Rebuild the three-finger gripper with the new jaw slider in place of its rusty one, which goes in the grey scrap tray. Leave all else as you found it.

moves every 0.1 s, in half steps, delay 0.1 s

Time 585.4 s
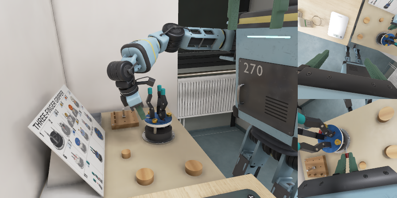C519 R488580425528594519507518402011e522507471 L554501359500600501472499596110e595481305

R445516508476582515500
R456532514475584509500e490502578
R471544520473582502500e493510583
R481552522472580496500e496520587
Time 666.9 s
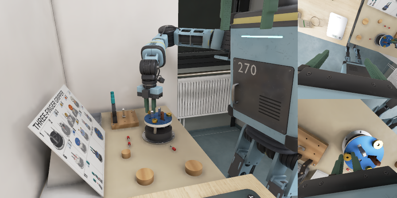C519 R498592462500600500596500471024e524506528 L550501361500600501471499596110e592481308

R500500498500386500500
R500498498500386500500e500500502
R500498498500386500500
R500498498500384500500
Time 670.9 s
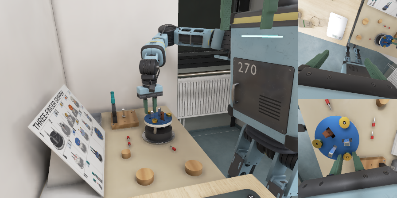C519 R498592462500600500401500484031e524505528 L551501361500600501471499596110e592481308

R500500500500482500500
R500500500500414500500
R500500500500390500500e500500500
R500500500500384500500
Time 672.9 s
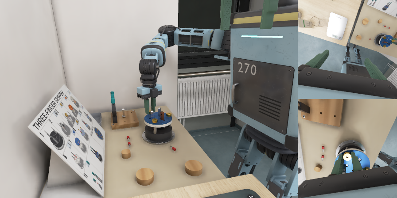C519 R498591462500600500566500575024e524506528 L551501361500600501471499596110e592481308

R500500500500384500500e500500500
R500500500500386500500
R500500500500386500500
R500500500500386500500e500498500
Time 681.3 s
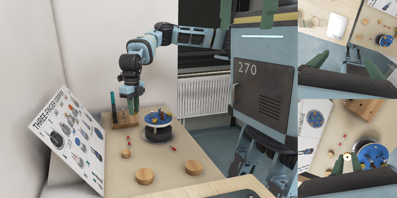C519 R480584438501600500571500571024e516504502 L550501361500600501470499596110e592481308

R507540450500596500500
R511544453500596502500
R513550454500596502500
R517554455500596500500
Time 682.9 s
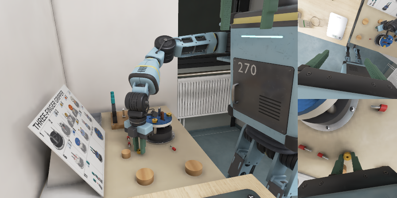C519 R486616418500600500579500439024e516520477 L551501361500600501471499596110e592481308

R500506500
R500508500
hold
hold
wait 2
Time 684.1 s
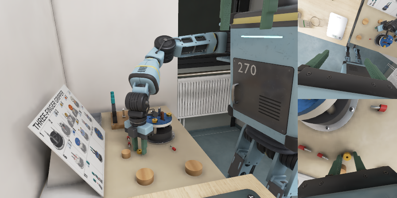C519 R486616418500600500579500439035e516520477 L550501361500600501470499596110e592481308

R500496500
R500486500
R502472500500506500500
R507450506500524500500
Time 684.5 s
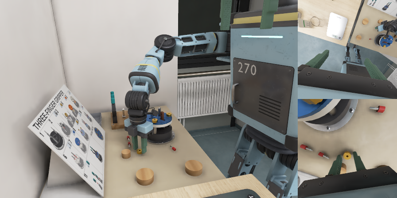C519 R486612418500600500578500438035e515517478 L550501361500600501471499596110e592481308

R511432513500544500500
R515420522500566498500e498444545
R522418530500584498500e501444551
R525422532500594500500
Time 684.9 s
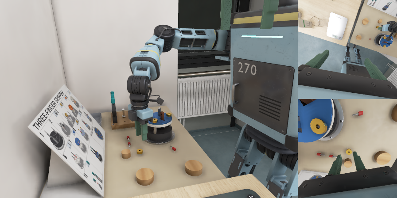C519 R490596423500600500542500409035e515505486 L551501361500600501471499596110e592481308

R527426535500594500500
R533438542500592498500
R536450547500586498500e510464562
R534466547500574498500e511476560
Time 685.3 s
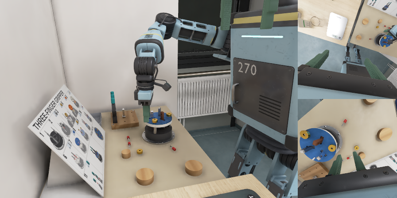C519 R495583430499600500483500402035e517494494 L551501361500600501471499596110e592481308

R531478544500562498500
R523482532500548498500e510488539
R519492523500536498500e505506534
R511514513500522500500e498516518
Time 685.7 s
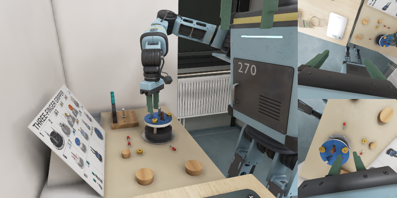C519 R502579439500600500441500419035e519491507 L551501361500600501471499596110e592481308

R505530505500510500500
R502534502
R498522500
R500512500
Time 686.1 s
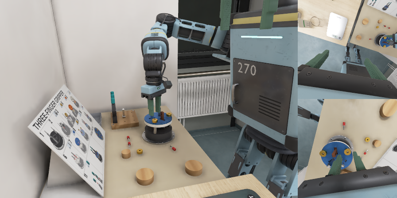C519 R503584440500600500437500422035e519494507 L550501361500600501470499596110e592481308

hold
hold
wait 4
R500510500
R500520500
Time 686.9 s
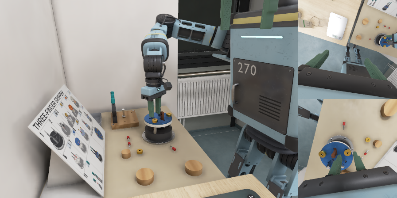C519 R503585440500600500438500422035e518495507 L551501361500600501471499596110e592481308

R500530500
R498534500e495528495
R498530500e496532501
R498518500500502500481e497524503
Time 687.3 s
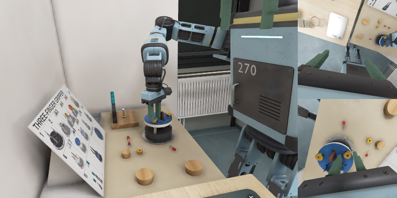C519 R503591440500600500438500422035e517500506 L551500361500600501471499596110e592481308

Re498514502
R500502500
hold
R500502500500492500500
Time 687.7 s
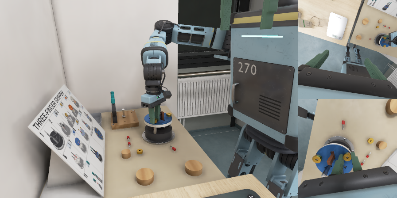C519 R502593440500600500437500422024e517501506 L551501361500600501471499596110e592481308

R500502500500452500500
R500502500500412500500
R500502500500392500500
R500502500500386500500e500504502
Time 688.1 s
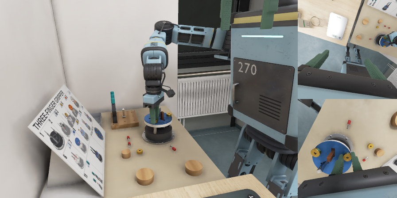C519 R502593440501600500466500406024e517502507 L551501361500600501471499596110e592481308

R500502500500386500500
R500502500500386500500
R500502500500386500500
R500502500500386500500e500502502
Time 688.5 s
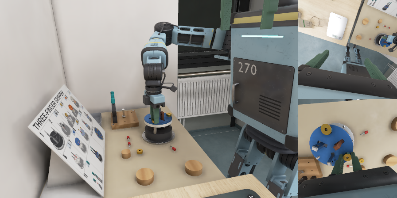C519 R502593440500600500556500417024e517504508 L551501361500600501471499596110e592481308

R500502500500388500500
R500502500500388500500
R500500500500386500500e500502502
R500500500500386500500
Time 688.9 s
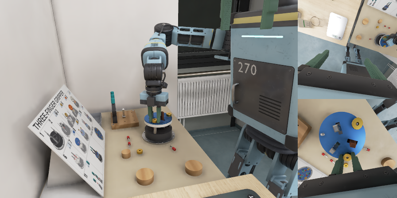C519 R502593440500600500597500476024e517505508 L551501361500600501470499596110e592481308

R500500500500386500500
R500500500500388500500
R500500500500388500500e500502500
R500500500500388500500
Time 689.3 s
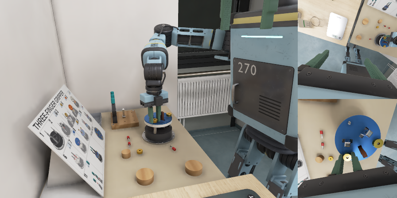C519 R502593440500600500576500565024e517506509 L551501361500600501471499596110e592481308

R500500500500388500500
R500500500500388500500e500502500
R500500500500386500500
R500500500500388500500
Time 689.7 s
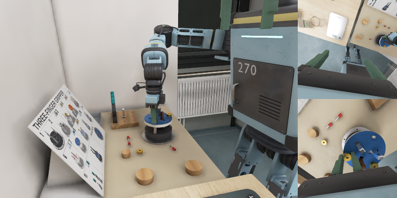C519 R502593440500600500502500600024e517506509 L551501361500600501471499596110e592481308

R500500500500388500500e500502500
R500500500500388500500
R500500500500388500500
R500500500500396500500
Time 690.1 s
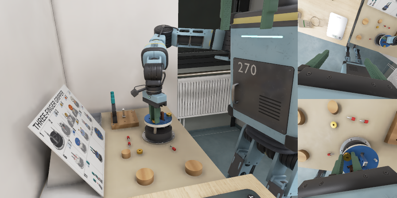C519 R502593440500600500434500575024e517507509 L551501361500600501471499596110e592481308

R500500500500434500500
Re499494496
hold
hold
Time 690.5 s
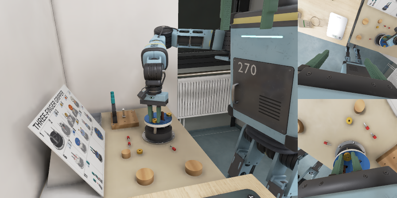C519 R502593440500600500406500535024e517507509 L551501361500600501470499596110e592481308

hold
hold
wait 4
R500500500502546500515
R500500500502594500508
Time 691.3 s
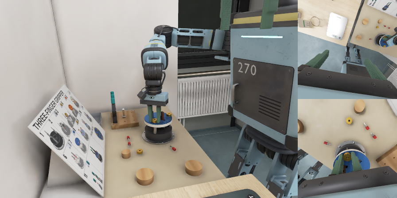C519 R502593440500600500412500547024e517507509 L551501361500600501471499596110e592481308

R500500500500612500500
R500500500500614500500e502494498
R500500502500614500500
R500500500500614500500
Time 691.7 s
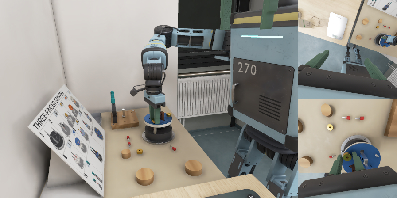C519 R502592440500600500477500597032e517506509 L551500361500600501471499596110e592481308

R502504500500614500500e498498498
R500500500500614500500
R500498500500614500500
R500500500500614500500e500494498
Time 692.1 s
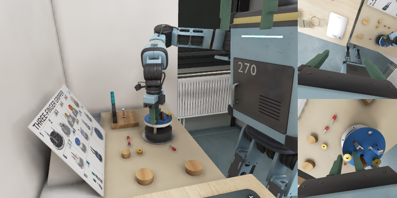C519 R502593440501600500558499581032e517506509 L550501361500600501470499596110e592481308

R500500500500614502500
R500500498500614500500
R500500500500614500500e500496498
R500500500500614500500
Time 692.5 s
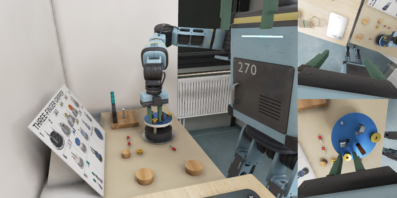C519 R502593440500600500598500520032e517505509 L551501361500600501471499596110e592481308

R500500500500614500500
R500500500500614500500e499492496
R500500500500614500500
R500500500500614500500
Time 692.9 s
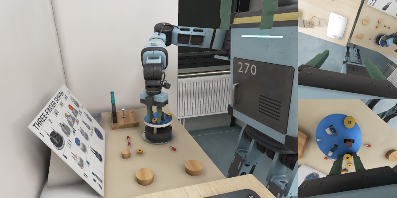C519 R502593440500600500579500439032e517504508 L550501361500600501470499596110e592481308

R500500500500614500500
R500500500500614500500e501490494
R500500500500614500500
R500498500502614500500
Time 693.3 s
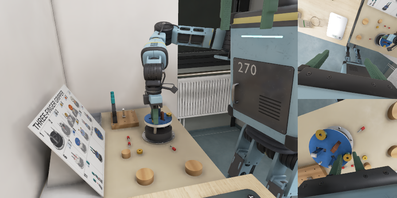C519 R502593440500600500496500400032e517502507 L551500361500600501471499596110e592481308

R500502500500614500500
R500500500500614500500e499492496
R500500500500614500500
R500500498500612500500
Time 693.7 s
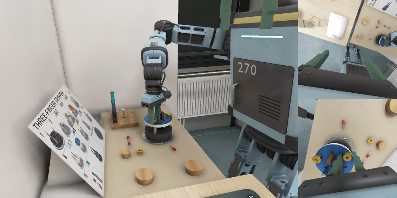C519 R502593440500600500429500430032e517502507 L550501361500600501470499596110e592481308

R500498500500610500487
R500500500500546500500e501510504
R500500500500456500500
R500500502500402500500
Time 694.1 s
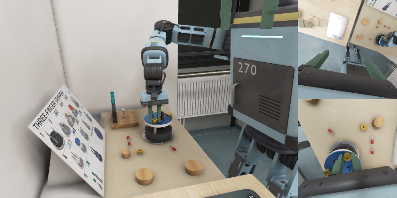C519 R502593440500600500404500472024e517502507 L551500361500600501471499596110e592481308

R500500502500386500500
R500500502500384500494
R500500500500386500500
R500500500500386500500
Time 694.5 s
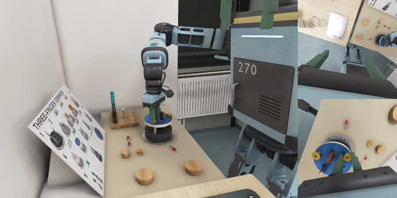C519 R503593440500600500467500406024e517505508 L551501361500600501471499596110e592481308

R498500500500386500500e498500500
R498500500500386500500
R498500500500386500500
R498500500500386502500
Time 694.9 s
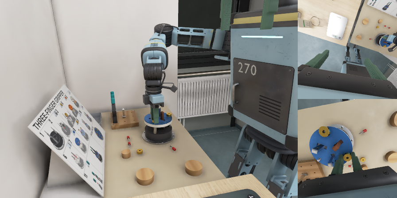C519 R503593440501600500549500413024e517506509 L551501361500600501470499596110e592481308

R498500500500386502500e502500500
R498500500500386500500
R498500500500386500500
R500500500500386500500e500500500
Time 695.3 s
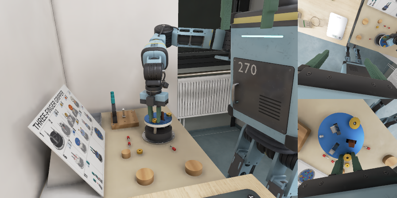C519 R503592440500600500595500470024e517506509 L551500361500600501471499596110e592481308

R500500500500386500500
R500500500500386500500
R500500500500386500500
R500500500500386500500e500500500
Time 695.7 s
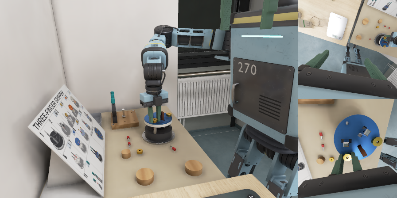C519 R502592440500600500579500561024e517507509 L550501361500600501471499596110e592481308

R500500500500386500500
R500500500500386500500
R500500500500386500500
R500500500500386500500e500498500
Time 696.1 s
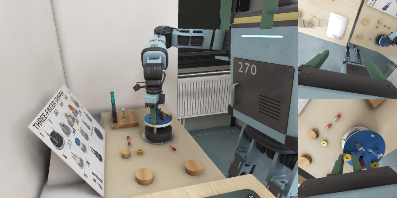C519 R502592440500600500517500599024e517508510 L551501361500600501471499596110e592481308

R500500500500386500500
R500500500500386500500
R500500500500386500500
R500500500500386500500e500498500
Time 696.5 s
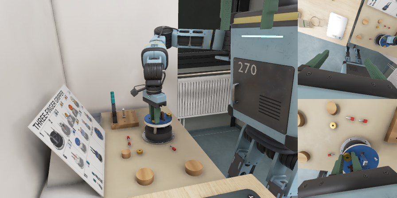C519 R502592439500600500429500570024e517508510 L551501361500600501471499596110e592481308

R500500502500430500514
R500500502500518500507
R500500502500586500500
R500500500500612500500
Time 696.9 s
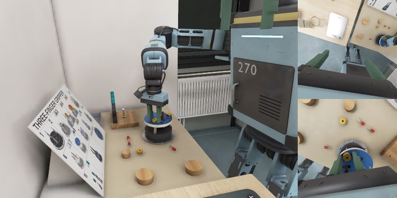C519 R502592440500600500422500563031e517508510 L551501361500600501471499596110e592481308

R500500498500614500500e499494496
R500500498500614500500
R500500500500614500500
R500500500500614500500e500496500
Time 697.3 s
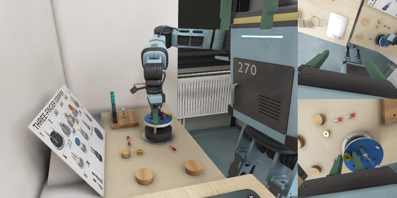C519 R502592440500600500506500600031e517508510 L551501361500600501470499596110e592481308

R500500500500614500500
R500500500500614500500
R500500500500614500500e500496500
R500500500500614500500
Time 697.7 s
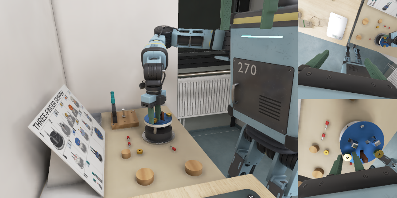C519 R502592440500600500573500569031e517507509 L551501361500600501471499596110e592481308

R500498500500614500500
R500498500500614500500e502494498
R500500500500614502500
R500500500500614502500
